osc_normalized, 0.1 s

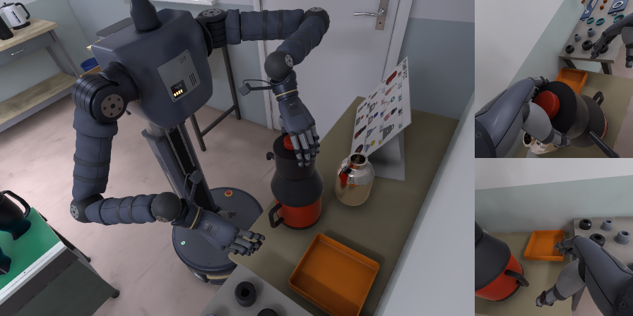R 461 -189 195, 14 65 -74, 98 -21 0, 96, tips 15 -10 123, 21 104 125, 4 104 125, -12 105 122, -28 103 103. L 480 31 315, 0 0 -100, -82 57 0, 96, tips 14 7 123, 22 -114 118, 5 -114 122, -12 -109 121, -28 -104 102. Camera 785 -454 860, -53 48 -70, 77 61 -17

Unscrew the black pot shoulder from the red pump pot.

[0.000, 0.000, 0.000, 0.000, 0.000, 0.000, -1.00, 0.000, 0.000, 0.000, 0.000, 0.000, 0.000, 0.000, 0.000, 0.000, 0.000, 0.000, 0.000, 0.000, 0.000, 0.000, -0.001, 0.001, -0.029, 0.000, 0.000, 0.000, -0.91, 0.000, 0.000, 0.000, 0.000, 0.000, 0.000, 0.000, 0.000, 0.000, 0.000, 0.000, 0.000, 0.000, 0.000, 0.000]
